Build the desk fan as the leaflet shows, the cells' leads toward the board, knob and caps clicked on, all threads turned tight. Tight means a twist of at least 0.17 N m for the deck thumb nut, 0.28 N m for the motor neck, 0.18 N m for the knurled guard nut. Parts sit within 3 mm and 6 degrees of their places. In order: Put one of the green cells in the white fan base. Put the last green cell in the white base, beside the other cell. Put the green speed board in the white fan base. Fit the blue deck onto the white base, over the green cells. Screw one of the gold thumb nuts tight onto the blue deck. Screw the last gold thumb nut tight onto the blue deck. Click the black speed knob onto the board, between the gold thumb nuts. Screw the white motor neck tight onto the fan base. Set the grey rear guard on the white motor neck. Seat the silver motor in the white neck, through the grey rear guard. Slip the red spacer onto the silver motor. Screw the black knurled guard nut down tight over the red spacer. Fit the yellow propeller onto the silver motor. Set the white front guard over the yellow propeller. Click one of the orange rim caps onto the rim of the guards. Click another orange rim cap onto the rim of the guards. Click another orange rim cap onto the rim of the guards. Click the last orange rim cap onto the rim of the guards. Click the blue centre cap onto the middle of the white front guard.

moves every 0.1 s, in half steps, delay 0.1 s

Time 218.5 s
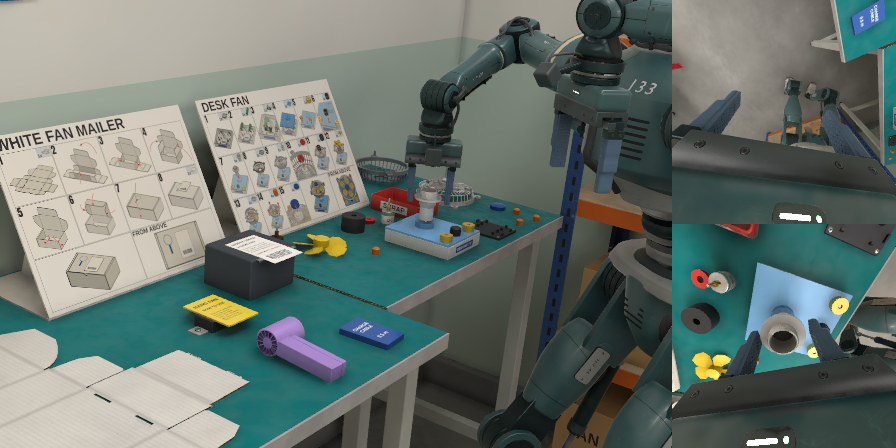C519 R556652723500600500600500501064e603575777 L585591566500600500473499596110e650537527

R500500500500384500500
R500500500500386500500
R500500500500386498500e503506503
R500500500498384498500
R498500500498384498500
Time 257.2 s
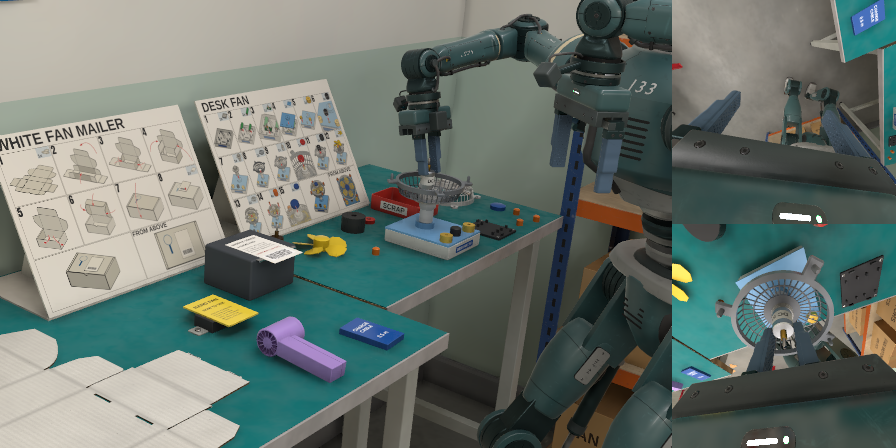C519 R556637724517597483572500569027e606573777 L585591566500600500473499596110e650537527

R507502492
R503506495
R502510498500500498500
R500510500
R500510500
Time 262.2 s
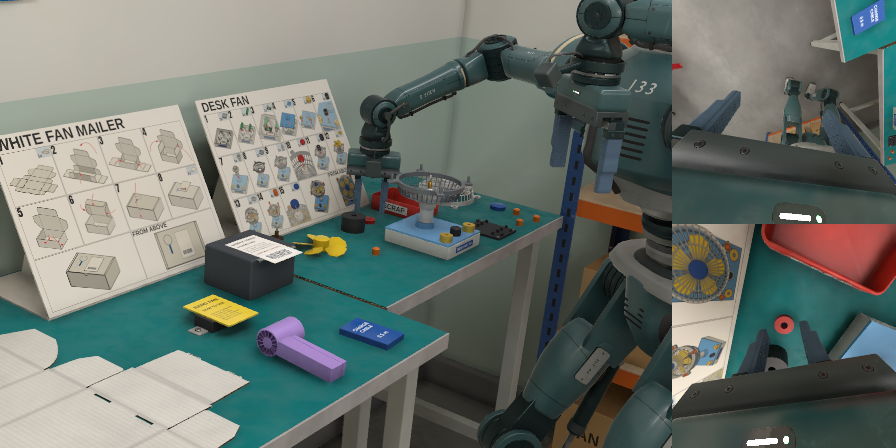C519 R528668747500600500600500496042e592585774 L585591566500600500473499596110e650537527

R500524500
R500514502
hold
hold
R500498498500500500460
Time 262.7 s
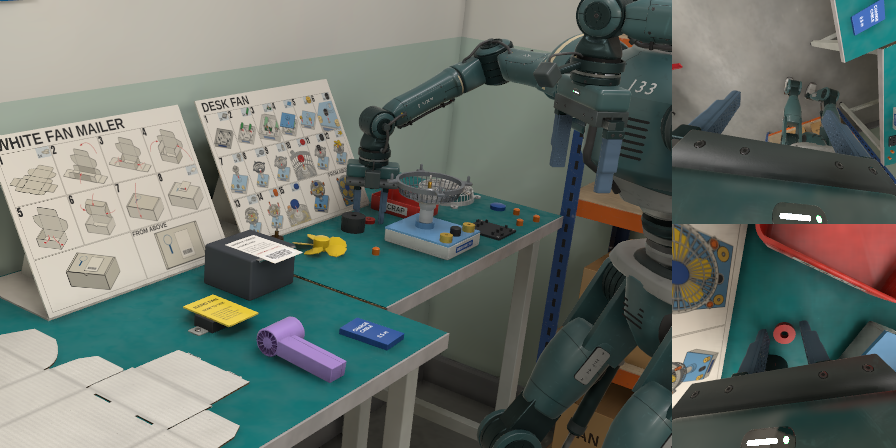C519 R528674747500600500600500496042e591586773 L585591566500600500473499596110e650537527

R500498498500500500460
R500500500500500500460
R500500500500500500467
hold
hold
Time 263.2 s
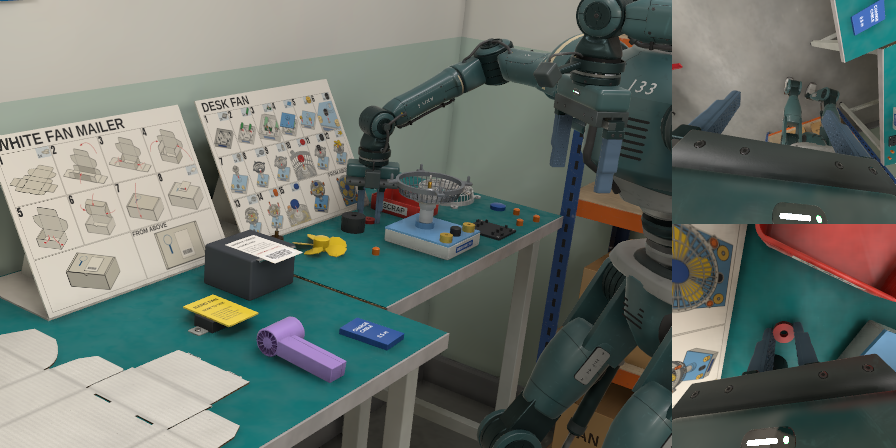C519 R528673747500600500600500496025e591586773 L585591566500600500473499596110e650537527

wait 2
R500488500
R502472500
R506444499
R513418495500502500500
R527402492
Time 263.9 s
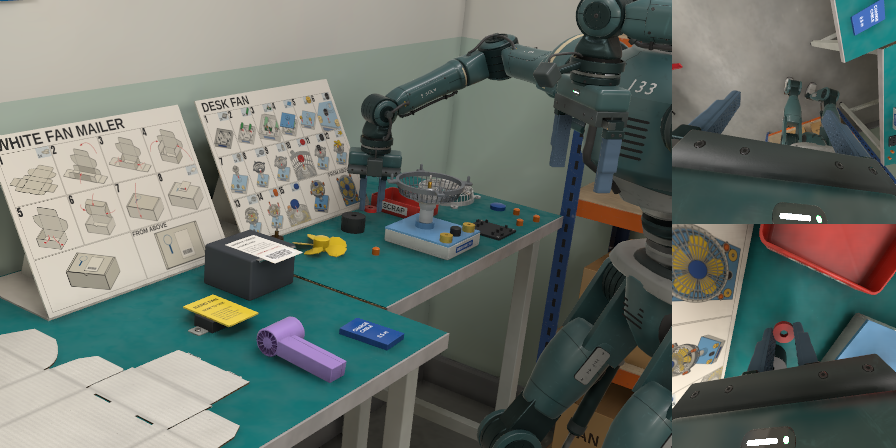C519 R529664747500600500600500496025e593584774 L585591566500600500473500596110e650537527

R538400487
R545400482e552464513
R549404479500502498500
R549420479
R547436479500502498500
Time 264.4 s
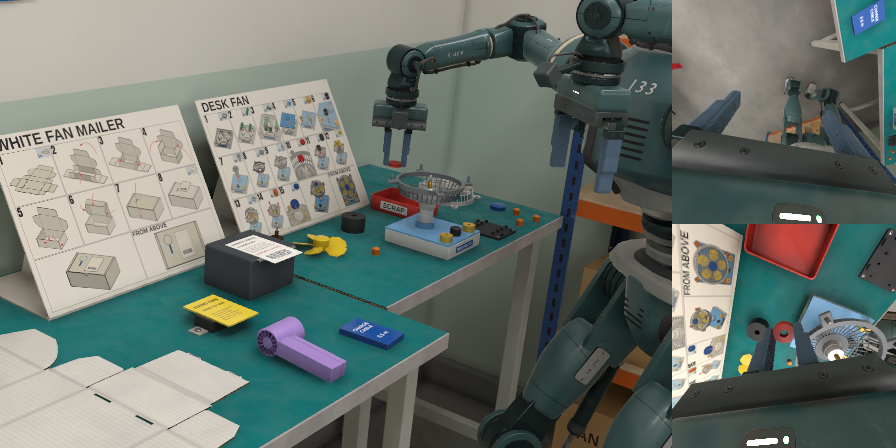C519 R540637742499600500600501494025e605573777 L585591566500600500473499596110e650537527

R537456484
R526472490
R513486495
R503496497
hold
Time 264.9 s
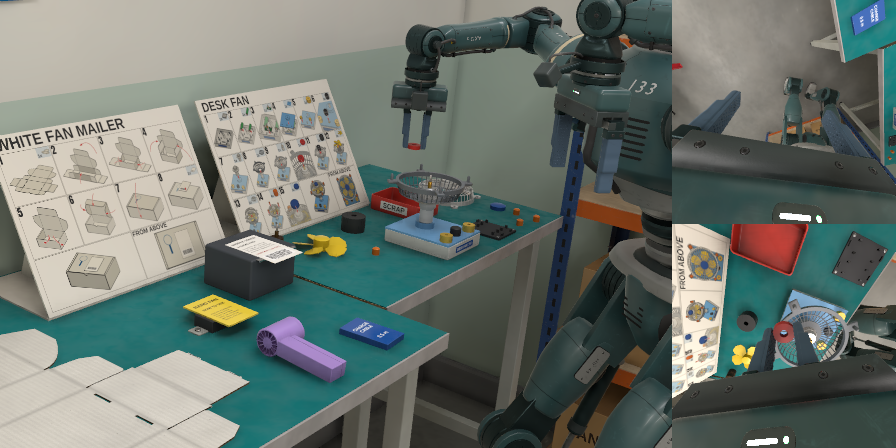C519 R548628739500600500600500494025e612569778 L585591566500600500473500596110e650537527

hold
hold
B501504497
B504511491
B507518485
B509524481
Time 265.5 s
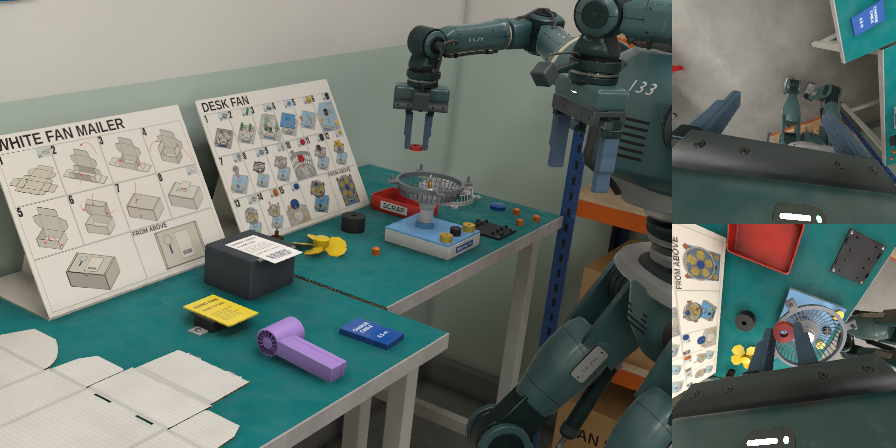C519 R550629737500600500600500491025e615569774 L583591563500600500476500597110e647537522

B511529478
B512532475
B512531475
B511529476
B510526479
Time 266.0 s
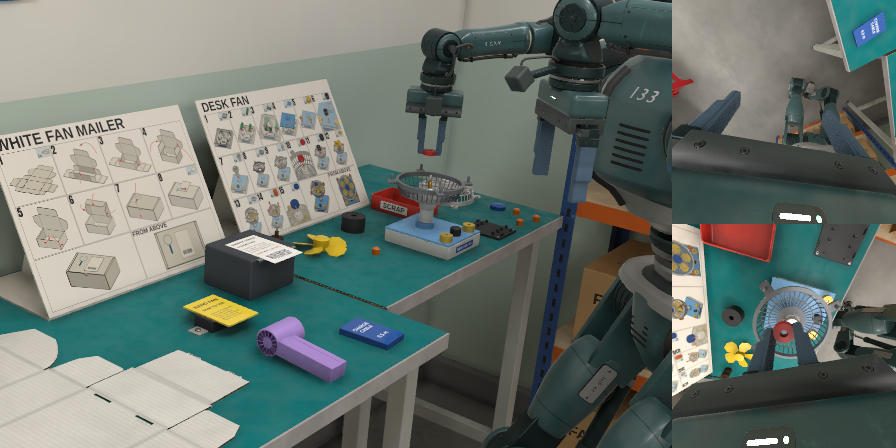C519 R556629728500600500598500482025e624569759 L574591552500600501484499599110e634537505

B508521483
B505514488
B502507494
hold
hold
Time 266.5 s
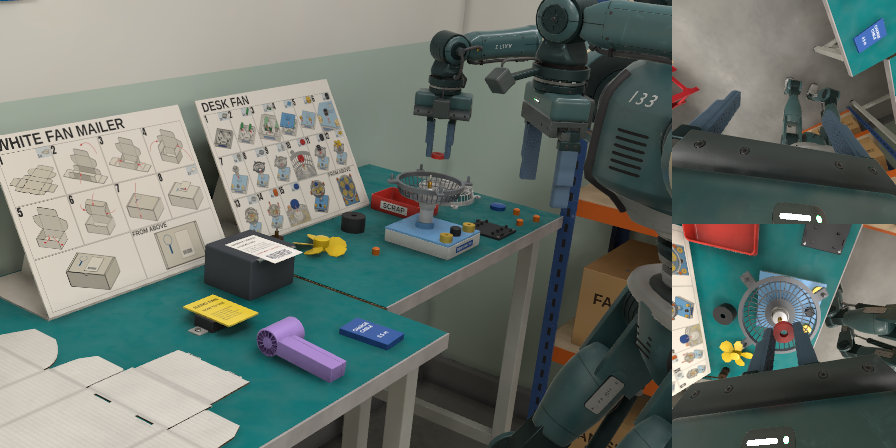C519 R559629724500600500598500479025e628569752 L569591547500600501488499599110e627537499

hold
hold
R487512497500502500500
R476526495500504500500
R486530503500508500500
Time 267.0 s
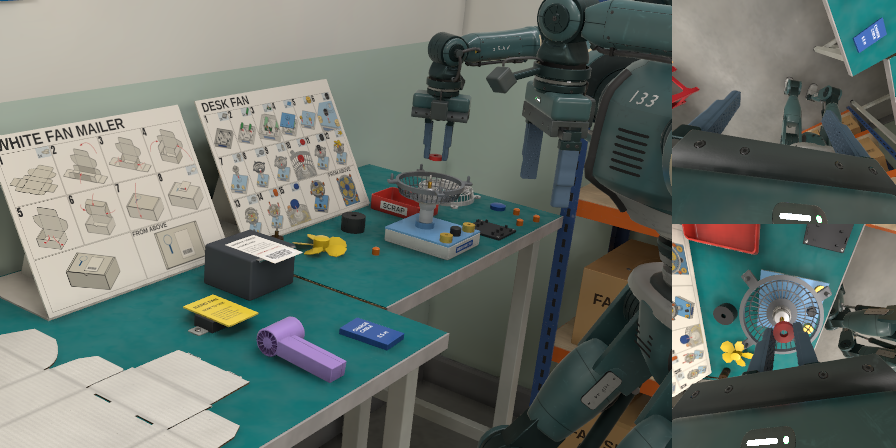C519 R557630724500600500597500478025e627570753 L570591547500600501488499599110e628537499

R502526510500510500500
R508514508
hold
R500502500
hold
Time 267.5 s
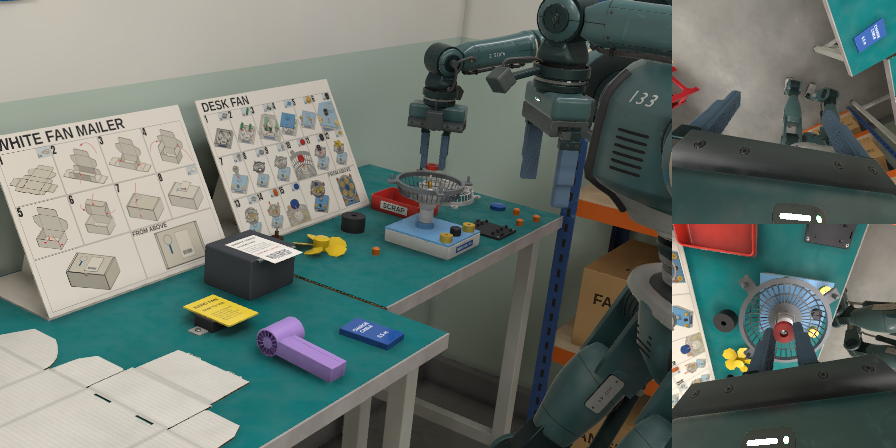C519 R556635725500600500596500473025e626570753 L569591547500600501488499599110e628537499

hold
R499500496
R499502494
R498504492
R498504492
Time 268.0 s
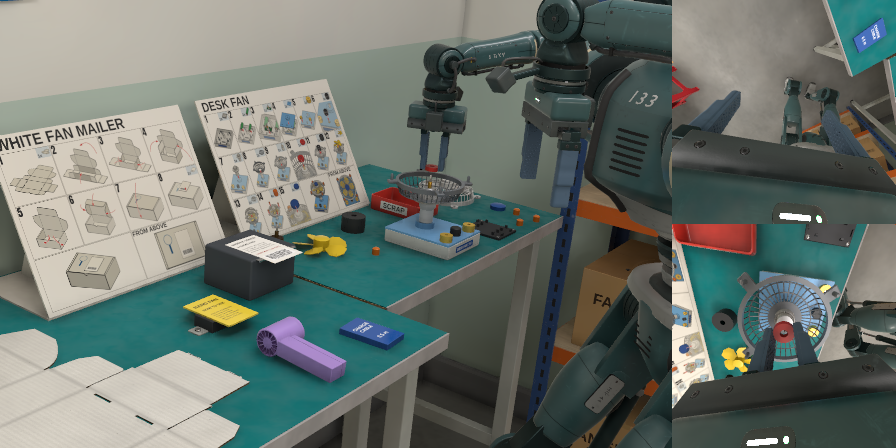C519 R556635724500600500596500473025e625570753 L569591547500600501488499599110e628537499

R498502492
R496502493
R497506497
R500510500
R500512500
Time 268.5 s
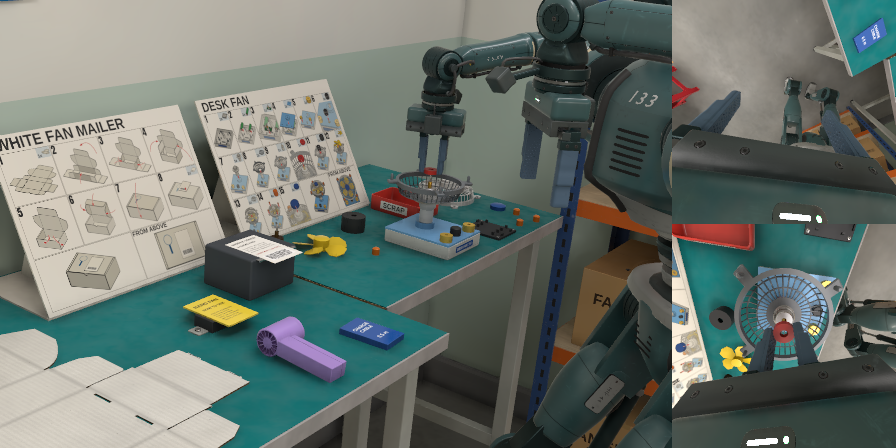C519 R556637723501600500596500473025e624571753 L569591547500600500488499599110e628537499

R500512500
R500512500
R500510500
R500510500
R500512500
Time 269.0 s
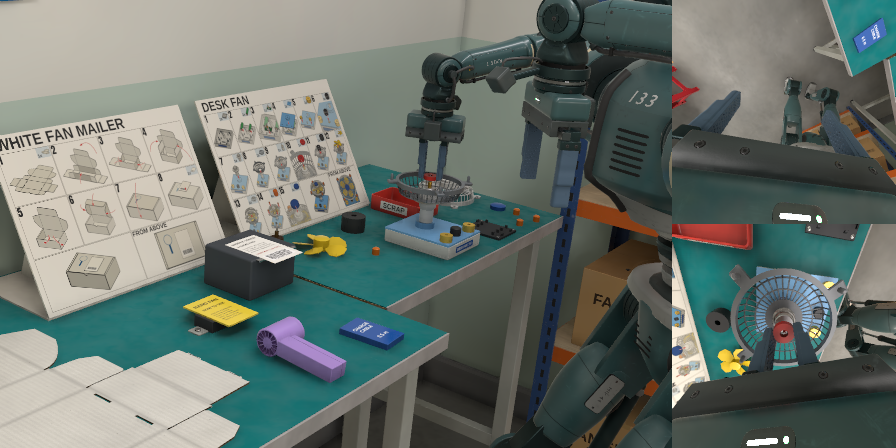C519 R556640723500600500596500473025e623571753 L569591547500600500488499599110e628537499

R500512500
R500512500
R500512500
R500510500
R500508500
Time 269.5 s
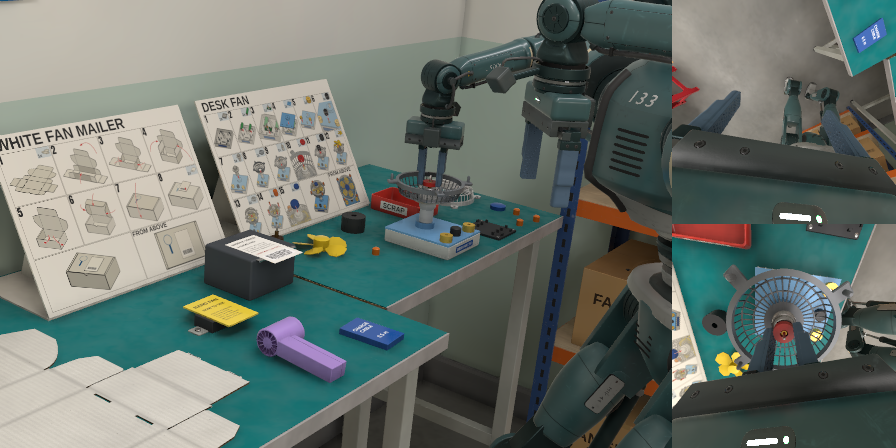C519 R556643723501600500596499473025e623572753 L569591547500600500488499599110e628537499

R500508500
R500506500
R500500500
hold
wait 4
R500500500500500500511
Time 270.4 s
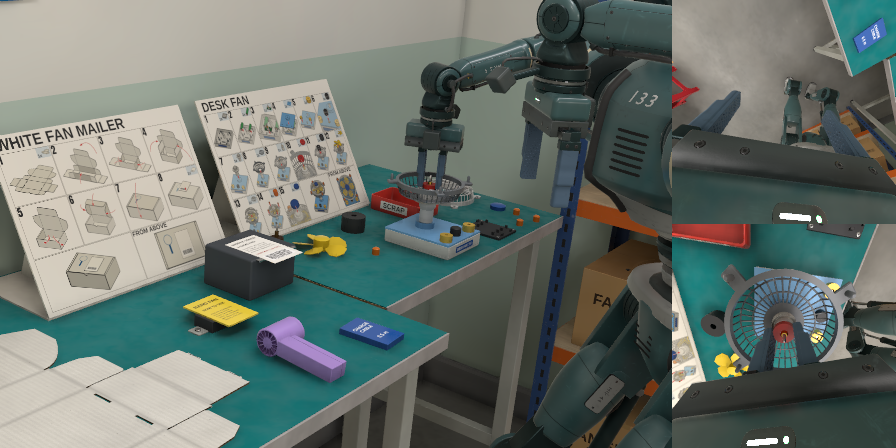C519 R556644723500600500596500473025e622572753 L569591547500600501488499599110e628537499

hold
hold
hold
hold
R500492500
R500482500
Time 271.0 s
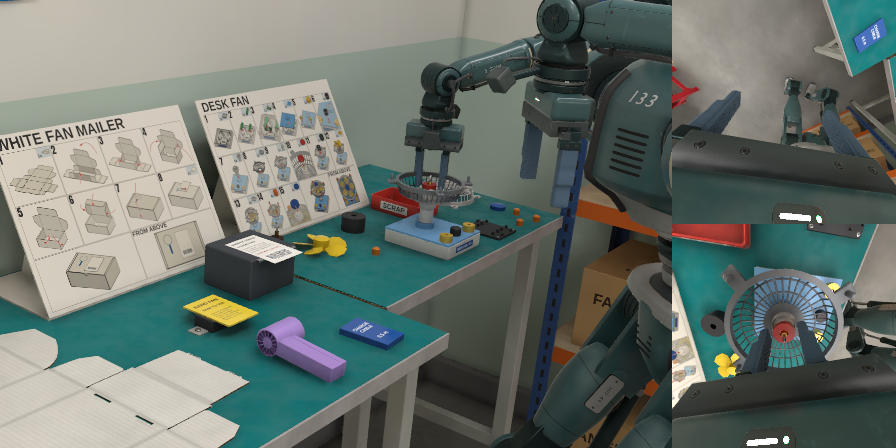C519 R556644723501600500596499473036e622572753 L569591547500600500488499599110e628537499

R493460506498484502500
R483438514498462502529
R462444531500450500500
R435472549500450500500
R415506558500458500500
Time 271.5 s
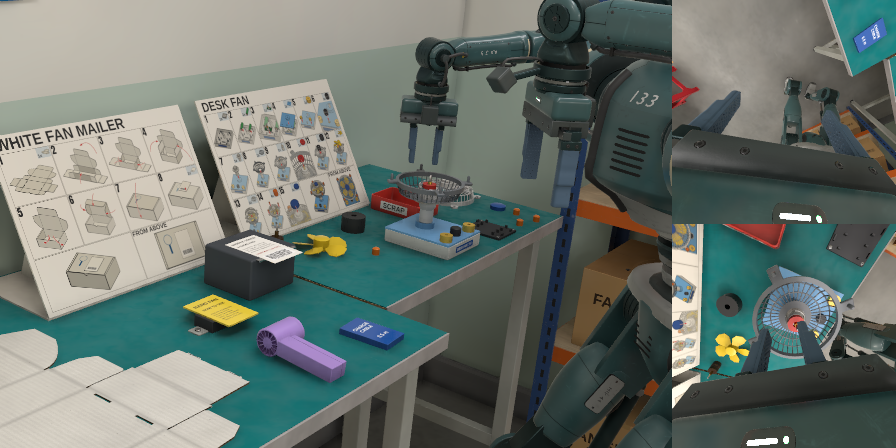C519 R547632729499600499600501505036e619574753 L569591547500600501488499599110e628537499

R406534556500466500500
R414564536502470500500
R426590510502470500500
R439598491502470502500
R451590482502472502500
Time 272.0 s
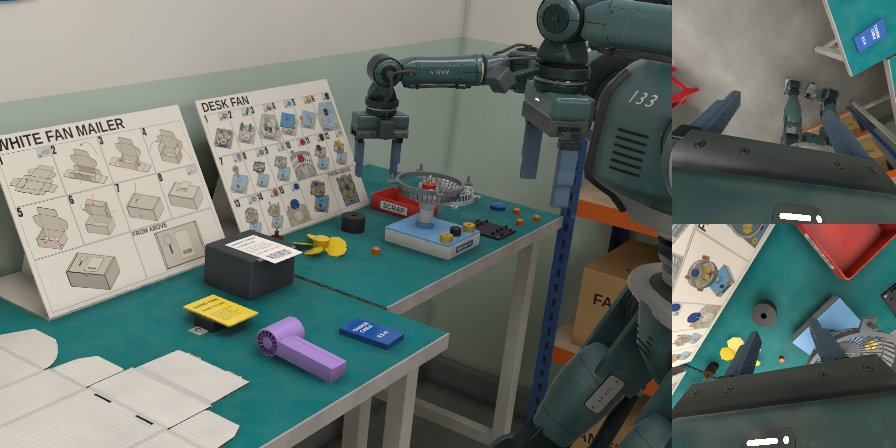C519 R527647737500600499595500532065e603586750 L569591547500600500488499599110e628537499

R463570480502478502500
R470548484500486502500
R480526492500492502500
R493510495
hold
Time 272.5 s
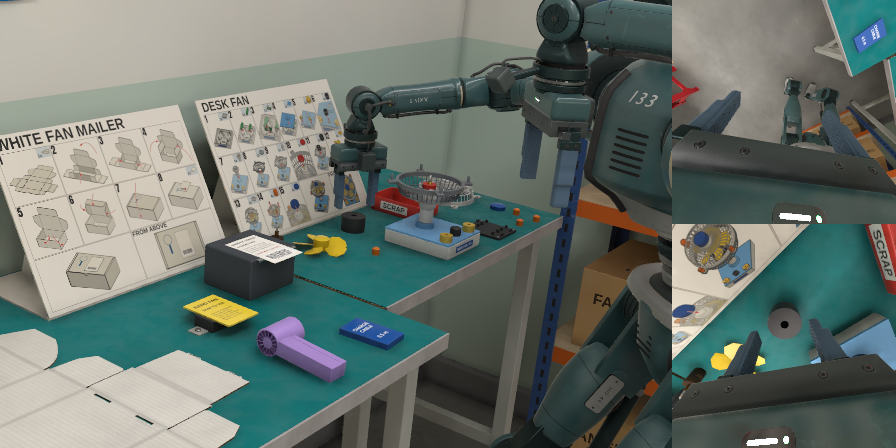C519 R519661733499600499589501546065e593595746 L569591547500600501488499599110e628537499

hold
R500504502
R500518502
R500534500
R500538500
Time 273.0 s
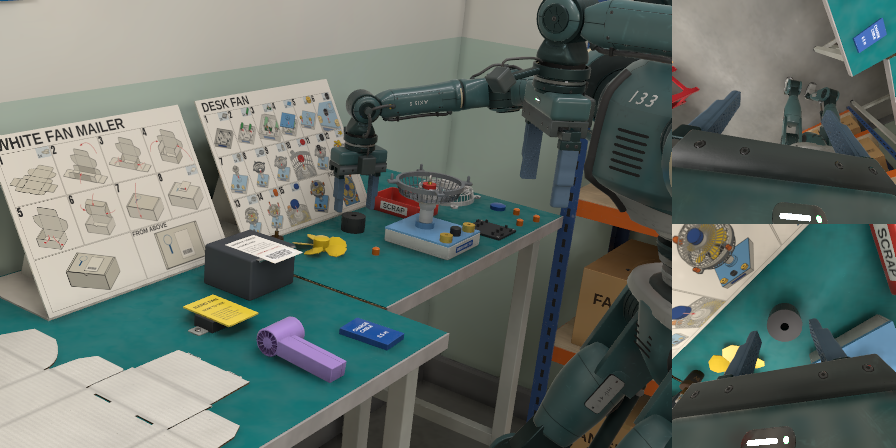C519 R519664733499600500589501546065e593596745 L569591547500600501488499599110e628537499

R500532502
R500520500
hold
R500500500
R500500500500500500460
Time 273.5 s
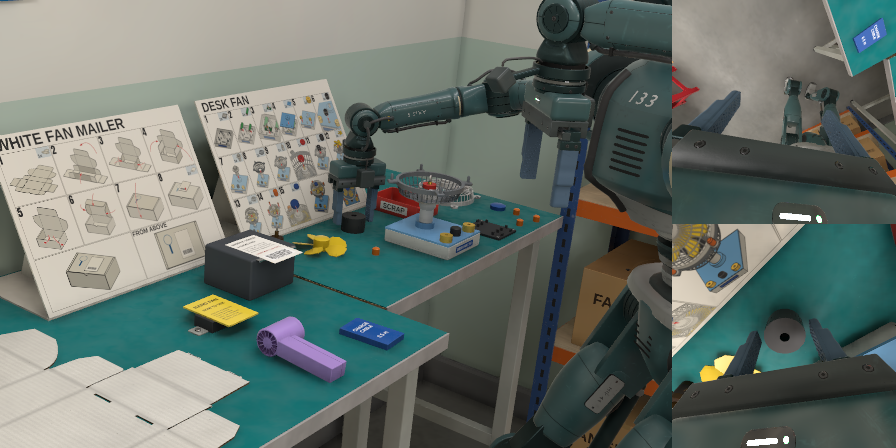C519 R519669733499600500589501546065e592598745 L569591547500600500488499599110e628537499

R500500500500500500460
R500500500500500500460
R500500500500500500460
R500500500500500500490
R500500500500500500490
R500498500500500500490
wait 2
R500500500
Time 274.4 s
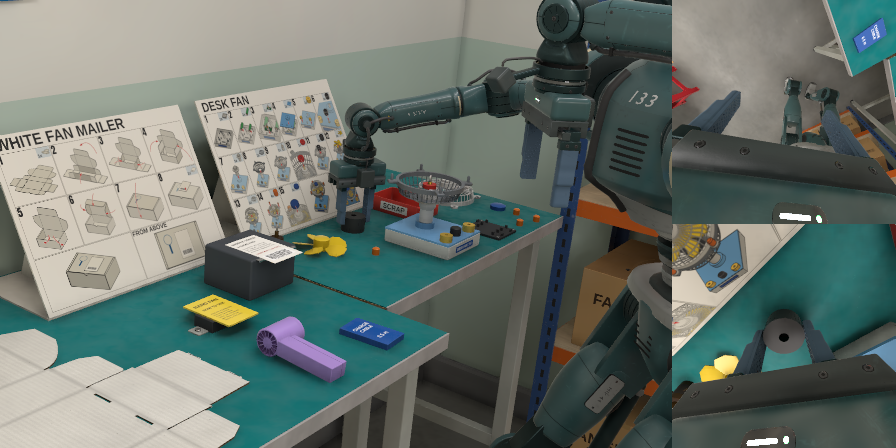C519 R519669733499600500589501546049e592598745 L569591547500600500488499599110e628537499

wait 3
R500488500
R500472500
R504440501500494500500
R513412501500484498500
R524394505500470498500
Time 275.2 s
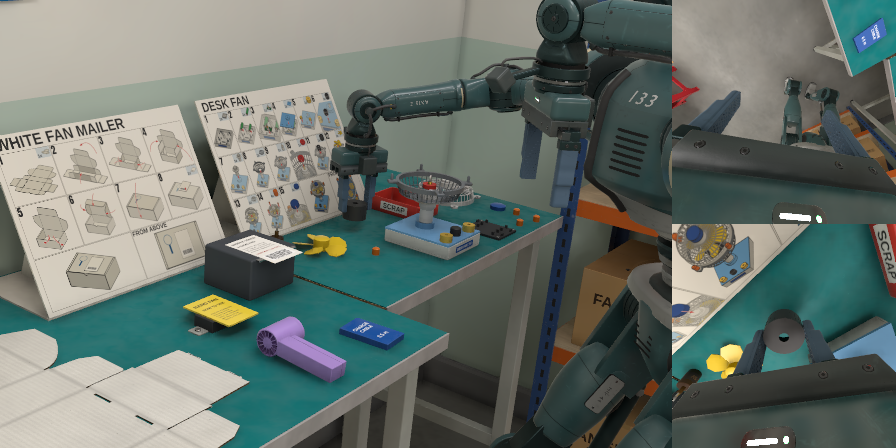C519 R520660733499600500587501549049e593596746 L569591547500600500488499599110e628537499

R538390506500454498500
R554394502500440500500
R569404497500430500500
R584428483500424498500
R596450470499424496500
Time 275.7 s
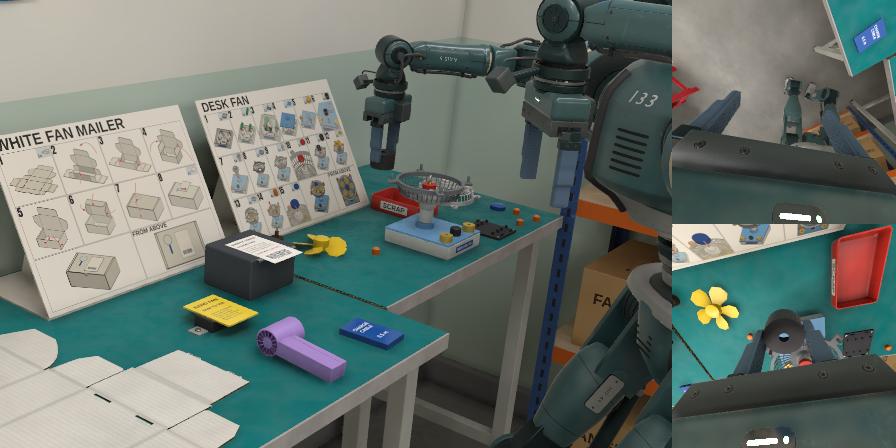C519 R534632733499600500551500586049e605583751 L569591547500600500488499599110e628537499

R594482461499438496500
R581506457498458498500e564466502
R558518465498478498500
R535518474
R517512486500498498500
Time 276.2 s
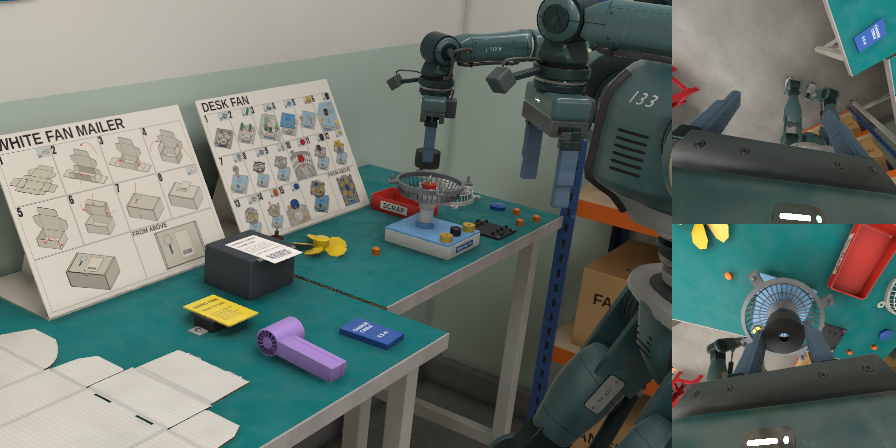C519 R554630724500600500511500599049e623572753 L569591547500600501488499599110e628537499

hold
hold
hold
R500504502
R502512502
R502526502
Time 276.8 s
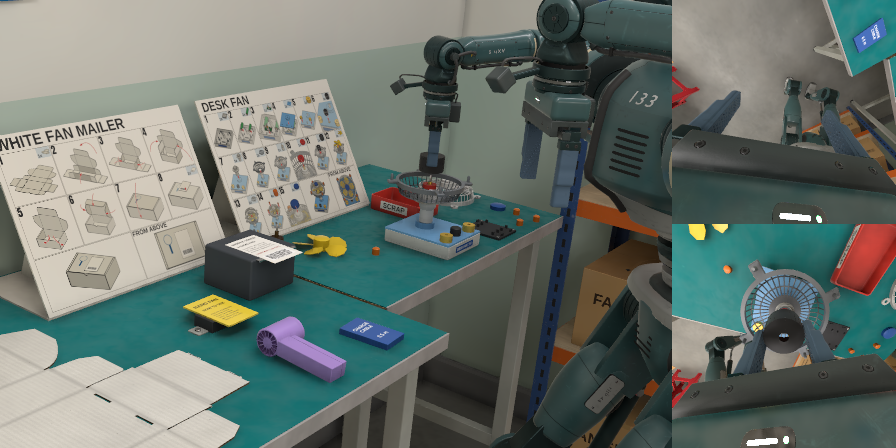C519 R556631723500600500511500599049e624572753 L569591547500600500488499599110e628537499

R502540500
R500544500
R500538500
R500522500
R500508500
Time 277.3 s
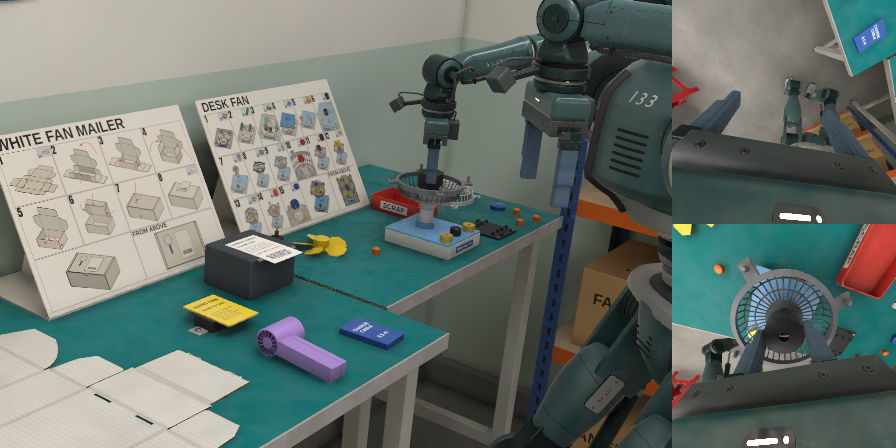C519 R556641723500600500511500599049e623572753 L569591547500600500488499599110e628537499

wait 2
R500500500
R500504500
R500506500
R500506500
R500506500500498502500
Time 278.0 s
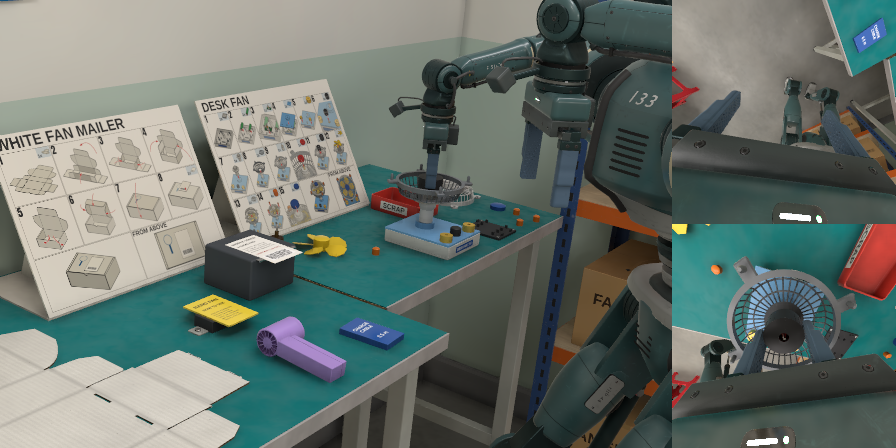C519 R556643723500600500511500599049e623572753 L569591547500600501488499599110e628537499

R500506500
R500506500500500500500
R500506500
R502506500
R500500500
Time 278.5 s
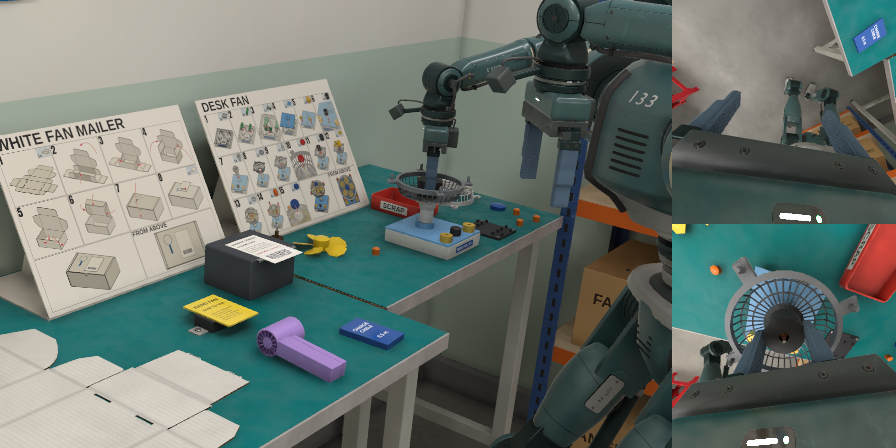C519 R556644723499600500510500599049e623572753 L569591547500600500488499599110e628537499

hold
hold
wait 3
R500500498502546500500
R500500498502592500500
R500500498502608500500
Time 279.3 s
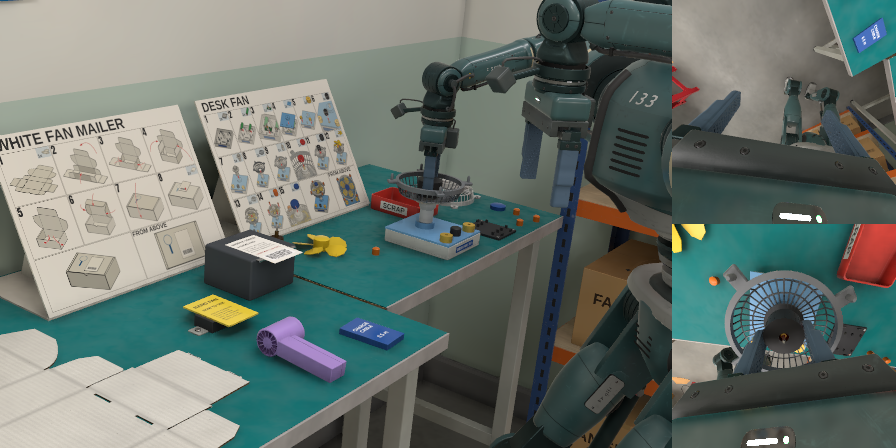C519 R556644723500600500533500594049e623572753 L569591547500600500488500599110e628537499

R500500498502610500500
R500500500502610500500
R500500500502610500500
R500500500502610500500
R500500500502610500500
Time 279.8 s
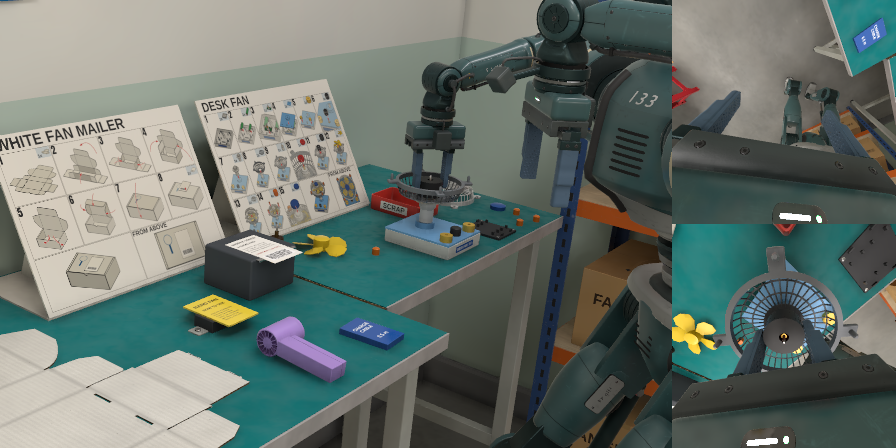C519 R556644723500600500598500519049e623571753 L569591547500600500488500599110e628537499

R500500498502610500500e500506502
R500500498502610500500
R500500498500610500500
R500500498500608502500
R500500500502608502500
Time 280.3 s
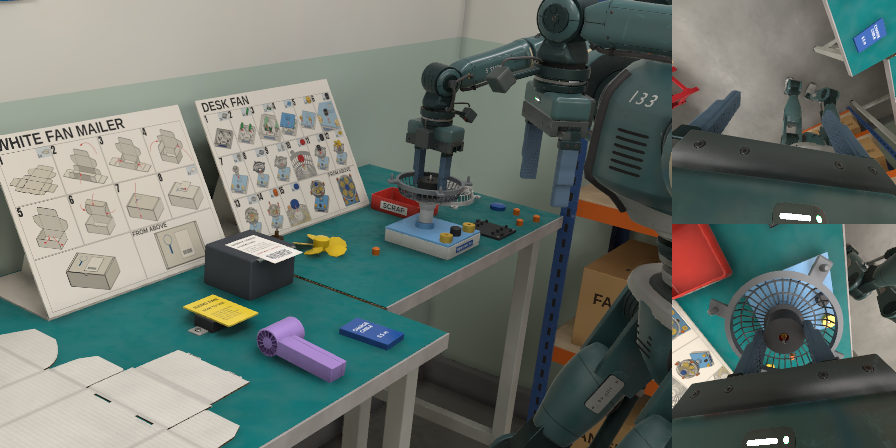C519 R556644723500600500566500425049e623572753 L569591547500600500488500599110e628537499

R500500500502610502500
R500500500502610502500
R500500500502610502500e500506500
R500500500502610502500
R500500500504610501500
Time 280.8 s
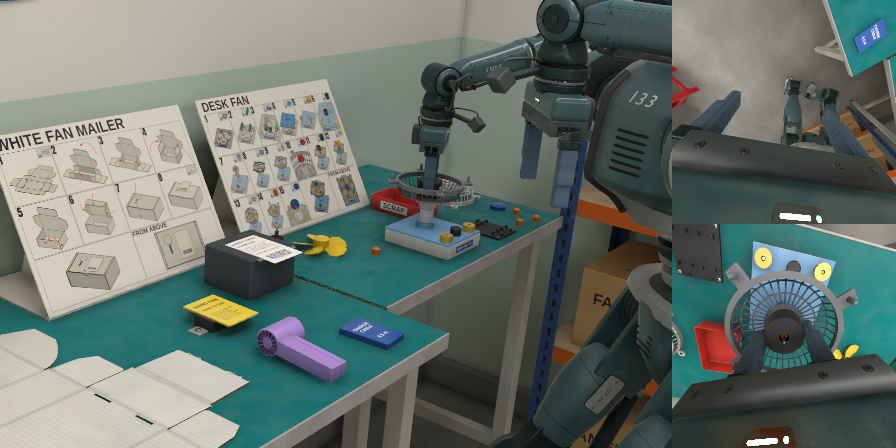C519 R556644723500600499469499405049e623571753 L569591547500600500488499599110e628537499

R500500500504610499500
R500500500502610500500
R500500500502610500500
R500500500502610500500
R500500500502610500500
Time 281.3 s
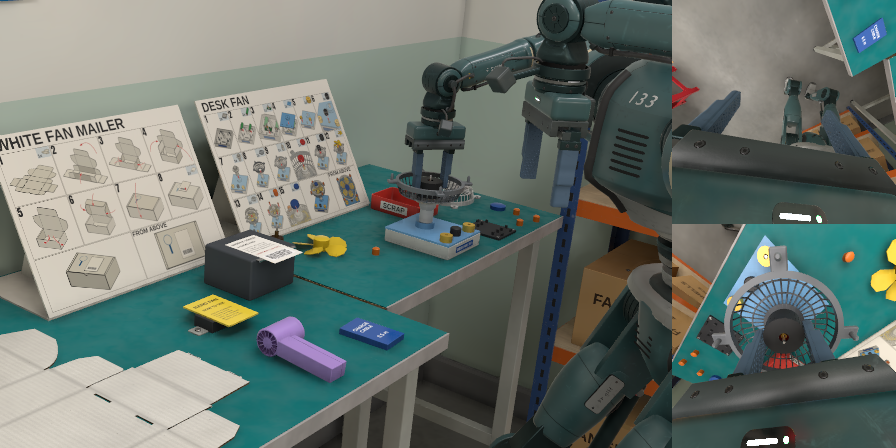C519 R556644723499600500401499489049e623571753 L569591547500600500488499599110e628537499

R500500500502608500500e500508502
R502500500502610500500
R500500500502602500500
R500500500500564500500
R500498500500522500500
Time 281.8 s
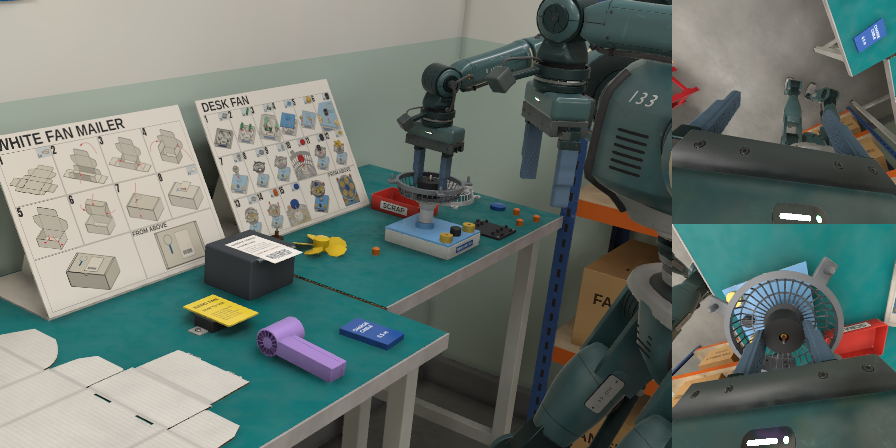C519 R556644723500600500427500568049e623572753 L569591547500600500488500599110e628537499

hold
hold
R500500500500500500510
R500500500500500500509
hold
hold
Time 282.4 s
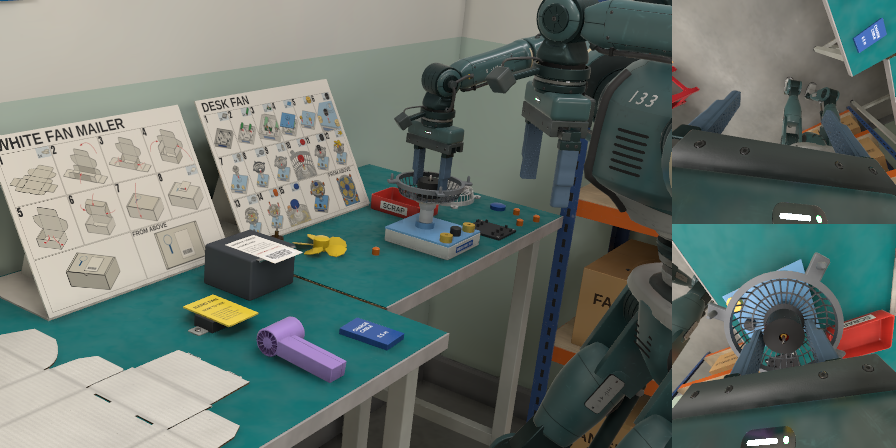C519 R556644723500600500430500571058e623572753 L569591547500600501488499599110e628537499

R500500498500474500500
R500500498500428500500
R500500500500396498500
R500500502500386498500
R500500500498384500500
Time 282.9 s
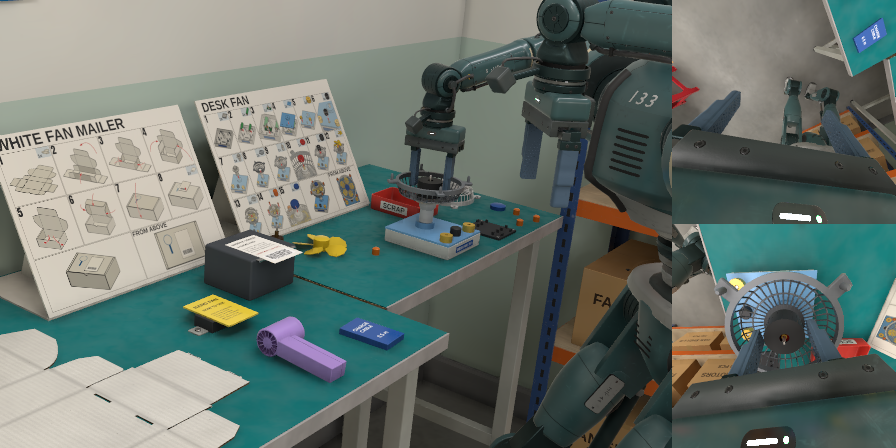C519 R556644723500600500405500532058e622572753 L569591547500600501488499599110e628537499

R500500500498384500500
R500500500500384500500e500506500
R500500500500384500500
R500500500500384498500
R502500500500384498500
